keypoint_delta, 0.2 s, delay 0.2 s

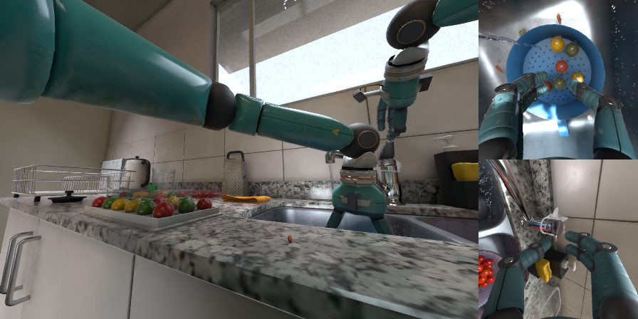R 401 -145 409, 40 57 72, 28 -82 49, 21, tips 0 -20 145, 12 19 147, -12 19 147. L 245 143 357, 2 98 17, 68 11 -73, 31, tips 0 25 146, 12 -23 147, -12 -23 147. Base. Head 29 -9. Camera 228, 0 -15 99, 100 0 0

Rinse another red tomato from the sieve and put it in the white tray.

R500500500499504498502497503t500500500i500500500m500500500 L514536512t500500500i500500500m500500500
